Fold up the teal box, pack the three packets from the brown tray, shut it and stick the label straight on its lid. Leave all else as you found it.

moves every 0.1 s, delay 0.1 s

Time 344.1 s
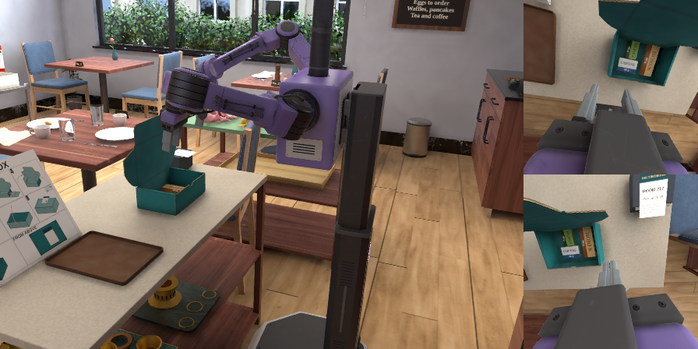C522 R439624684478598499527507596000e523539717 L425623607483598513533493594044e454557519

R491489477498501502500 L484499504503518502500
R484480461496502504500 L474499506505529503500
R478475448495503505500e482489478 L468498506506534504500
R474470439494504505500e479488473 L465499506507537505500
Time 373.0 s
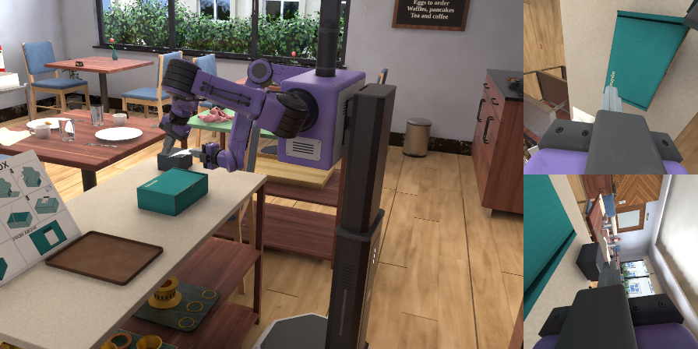C522 R431650679421507561493400503000e498572678 L415637637463591516584541464000e446556551

R501494414500501500500e496543481
R500497420500501499500e498543478
R496509441499501496500e500543480
R492522465498500494500e503540487
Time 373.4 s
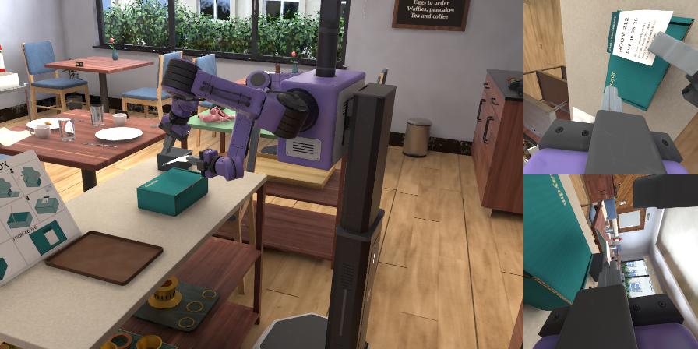C522 R433648652422508562492400504000e497584673 L415637637462591516584541464000e446556551

R493530485497500494500e506536497
R496531495497499494500e505528498
R500527499497499495500e504519499
R502522499498499496500
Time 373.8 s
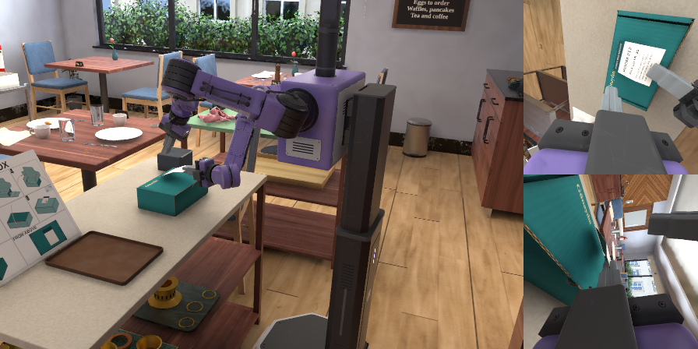C522 R431655643424515563486401506000e498595670 L415637637462591516584541464000e446556551

R502515499
hold
hold
hold
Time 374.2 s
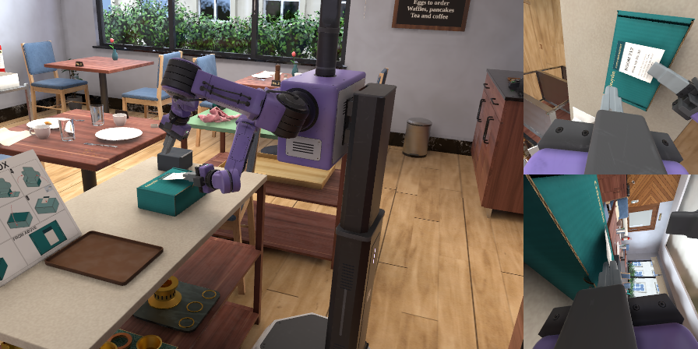C522 R432661643424518562483402507000e499598669 L415637637462591516584541464000e446556551

hold
hold
L500511507
L499522515
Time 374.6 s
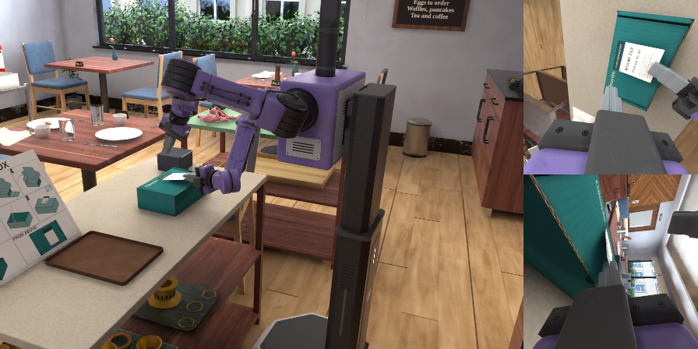C522 R432661643424518562483402507000e499598669 L415637637462591516584541464000e446556551

L499538525e497522533
L498546532e497530537
L499548532
L499544527
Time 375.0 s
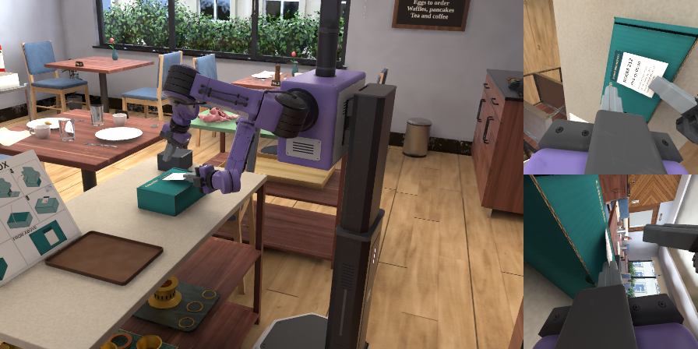C522 R432661643424518562483402508000e499598669 L414648644463592515584540464000e445561558

L500536518
L500528511
L500523506
L500521503
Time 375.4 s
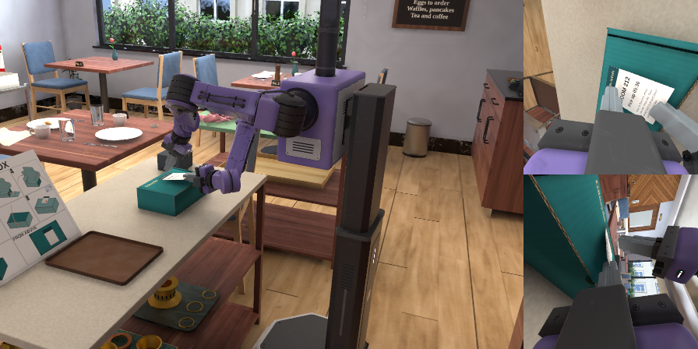C522 R432661643424518562483402508000e499598669 L413659650463591515584540464000e445569568

L500518501
L500515500e500510503
Le499509501
R500500500500500500510 L500505500
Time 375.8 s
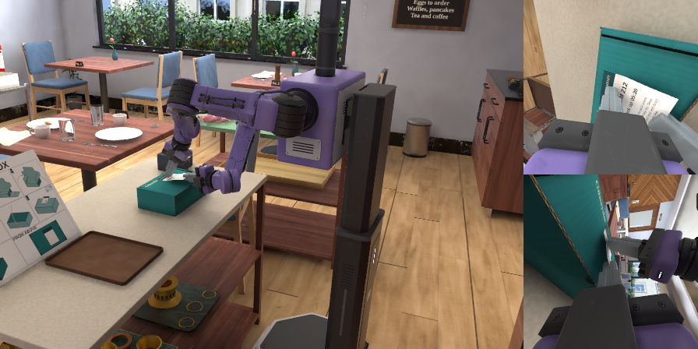C522 R432661643424518562483402508000e499598669 L413665650462591516584541464000e445572570

R500500500500500500509
L500503500
hold
R501500500
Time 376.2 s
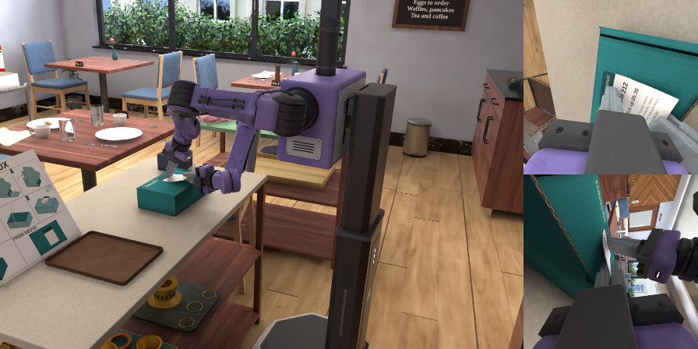C522 R432661643424518562483402507009e499598669 L413665650462591516584541464000e445574569

R506498495
R513496490
R524493486496499499500e501502509
R534489488492498499500e503500522 L501502500
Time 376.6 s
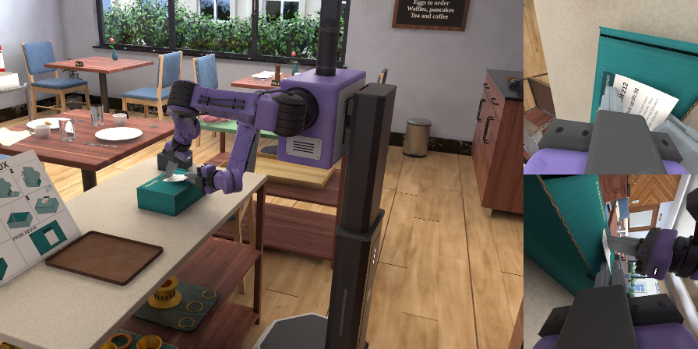C522 R434660642424518562483402508009e499598669 L413665650462591516584541464000e445574569

R541483502483496498500 L502498499
R544478519474495498500 L506493497
R546474533468494497500 L517492492
R547472538465493497500e534448586 L527493488
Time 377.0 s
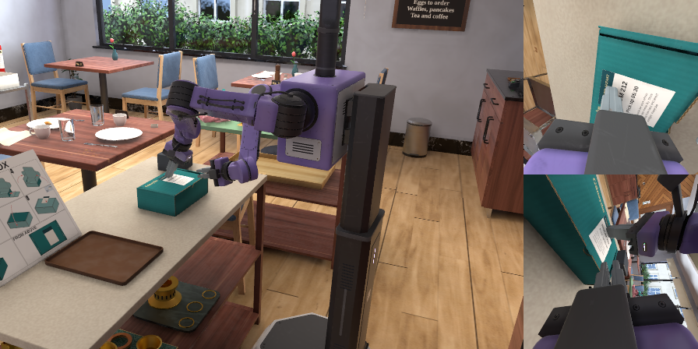C522 R446656643422531554479405524009e500595680 L414664650462591516584541464000e445573569

R545472537466493497500e545450583 L527502488
R541474533468494497500 L520510490
R534479526473495498500 L510511495
R526484520479496498540 L504507498
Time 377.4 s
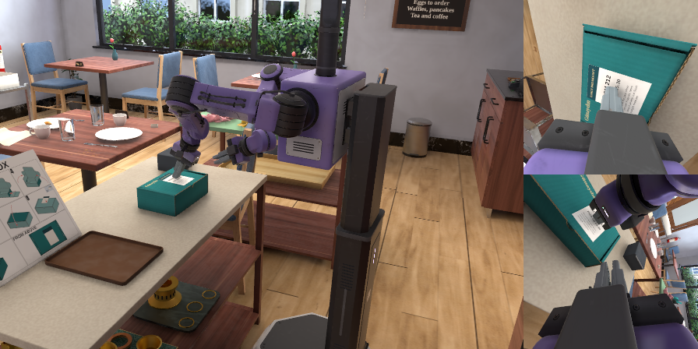C522 R459647654420551533472421554009e510579706 L422665647462591516584541465000e444570567

R516490512487497499540 L502498499
R508494506493498499540 L506493497
R503498502497499500535 L517492492
R501499500499500500500 L526494487e500490493
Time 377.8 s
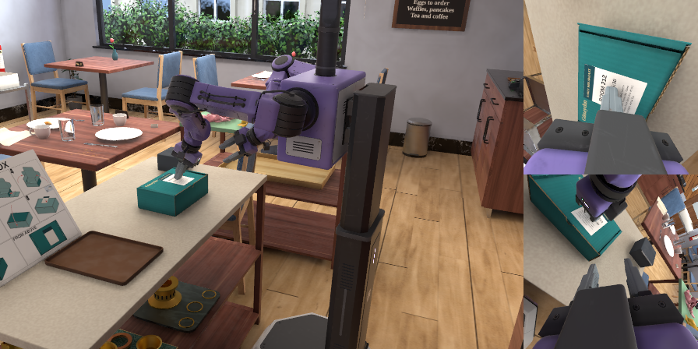C522 R464644659421556522468430564063e522572718 L423664646462591516584541464000e444570567

L526503487e499498494
L519510491e499504498
L510511496
L504506498
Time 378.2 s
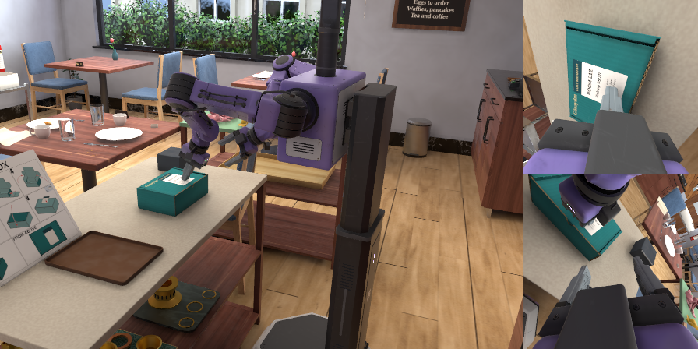C522 R465644659420556522469430564080e522572718 L430665643462591516584541465000e444568565

L503489499
L503475495500499499540
L502459481502493498540e501472474
L501451463505487497540e501468454
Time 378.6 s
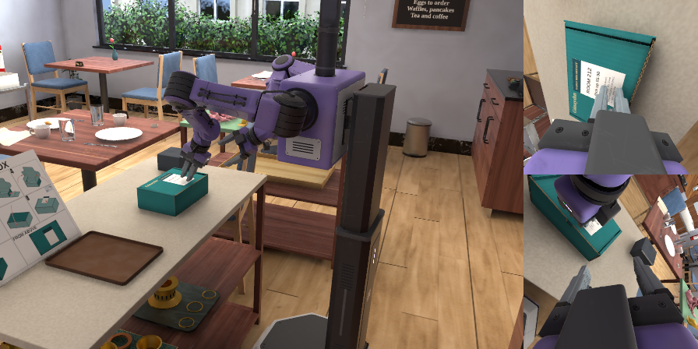C522 R464644659421556522469430565080e522572718 L431662642462591516584541465031e444567564

L500452443508480496540e503469434
L498457429510475495500e507476419
L498463424511473495500e513484413
L498468427510473495500e518492414
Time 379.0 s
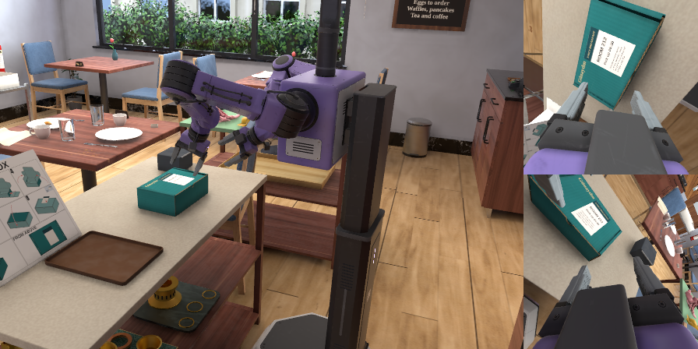C522 R465644659420556522469430565080e522572718 L432647626462591516591540486080e446557547

L499474439508477495500
L500480452506482496500
L500488470504488497500
L500494484
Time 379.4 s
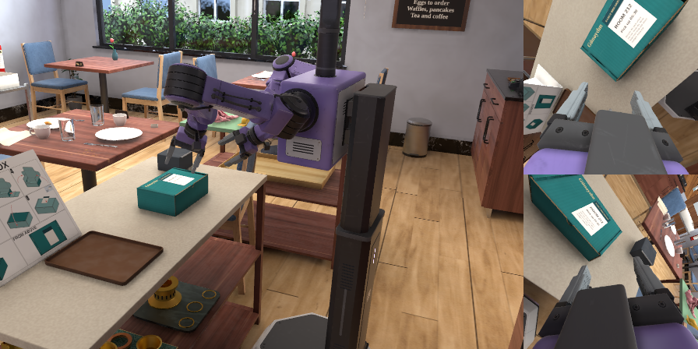C522 R465644659420556522469430564080e522572718 L432639607462591516592536512080e452555523

hold
hold
hold
hold
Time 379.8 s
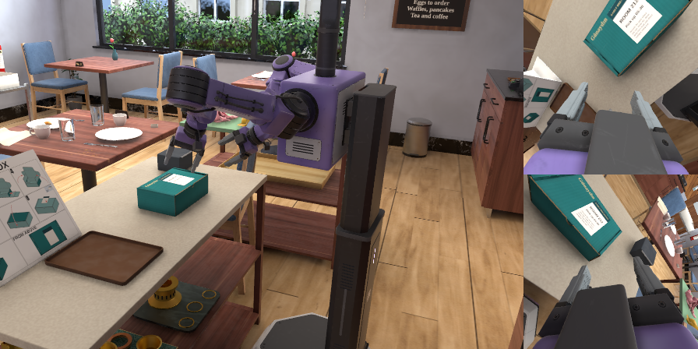C522 R464644659421556522469430564080e522572718 L432638605463591516592535516080e455556518

hold
hold
hold
hold
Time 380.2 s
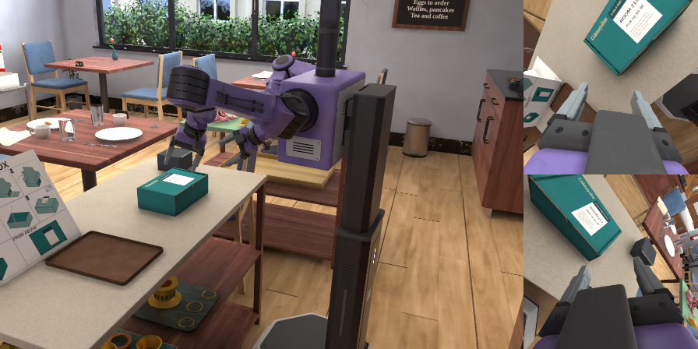C522 R464644659421556522469430564080e522572718 L432638604463591516592535516080e454556518

hold
hold
hold
hold
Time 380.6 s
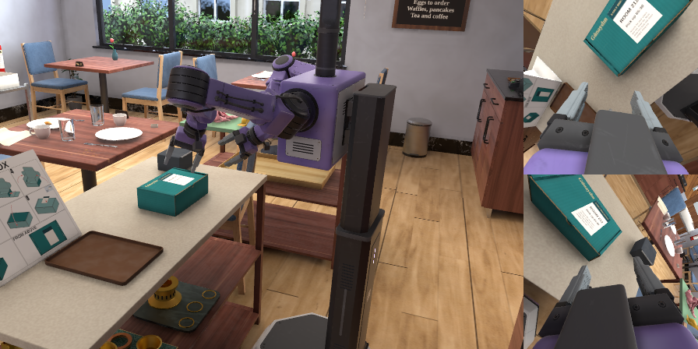C522 R464644659421556522469430564080e522572718 L432638605463591516592535516080e454556518

done
